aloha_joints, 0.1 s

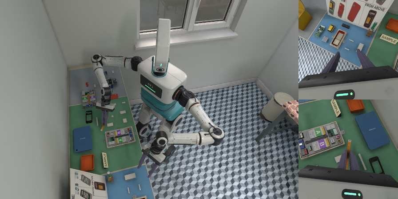R joints 85 57 -98 125 -119 60 44, 467 -160 879, 41 24 -88, 51 -86 1, 11. L joints 105 69 -101 115 -108 71 53, 529 337 983, 50 4 -86, 7 -100 0, 70. Torso joints 347. Base. Camera 824 588 2122, -48 -42 -77, -70 71 5
[1.832, 1.213, -1.761, 2.004, -1.880, 1.247, 0.920, 0.55, 1.487, 0.992, -1.708, 2.173, -2.070, 1.054, 0.769, 0.09, 0.347, 0.000, 0.000, 0.000]

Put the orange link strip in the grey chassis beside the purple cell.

[1.831, 1.214, -1.761, 2.004, -1.879, 1.246, 0.918, 0.55, 1.445, 0.764, -1.673, 2.205, -2.231, 1.307, 1.283, 0.07, 0.347, 0.000, 0.000, 0.000]
